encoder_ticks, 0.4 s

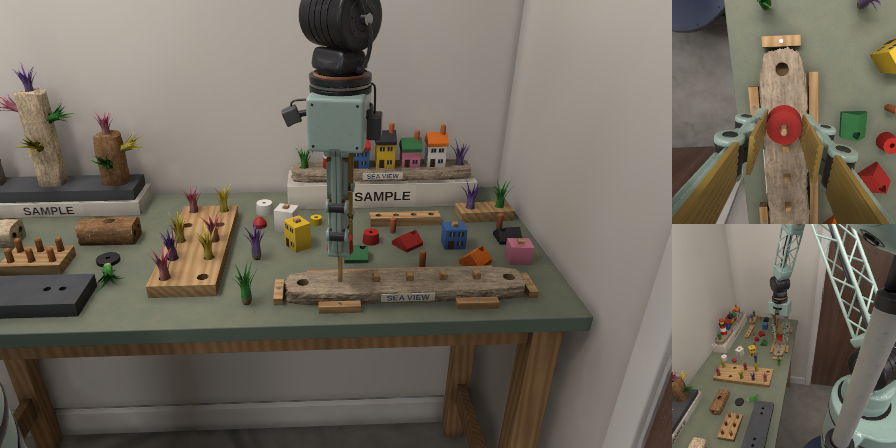R joints 6 35 124 0 21 -128, 647 -60 117, 0 0 -100, 84 54 0, 42. Torso joints 144. Base. Camera 55 -567 544, 67 58 -46, 66 -76 -1
2111,2447,3459,2047,2286,588,42,144,0,0,2048

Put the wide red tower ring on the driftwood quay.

2112,2503,3469,2054,2215,575,32,144,0,0,2048
